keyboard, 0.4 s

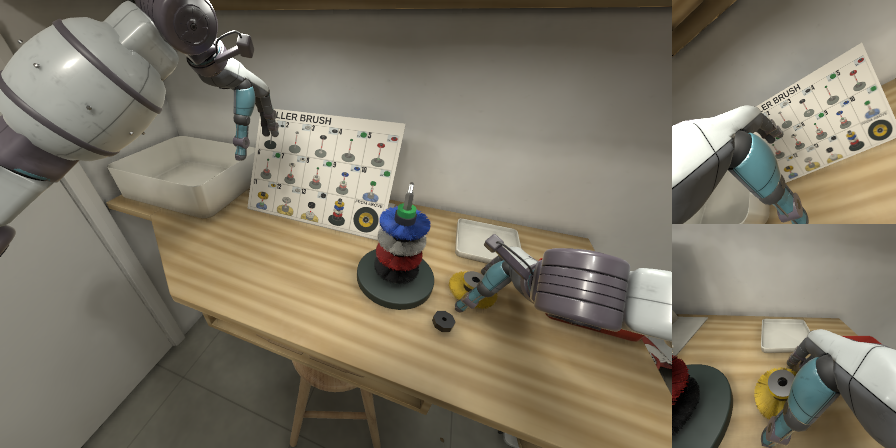R 300 457 384, -30 91 30, 70 -1 72, 76, tips 22 -8 153, 21 123 155, 9 55 92. L -174 218 595, 0 100 0, -25 0 -97, 119, tips 22 14 152, 30 -130 154, 6 -130 154. Camera 1257, 0 60 80, 100 0 0

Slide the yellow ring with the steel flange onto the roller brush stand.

R> x11 thumb -1 9 0 index -1 -7 0
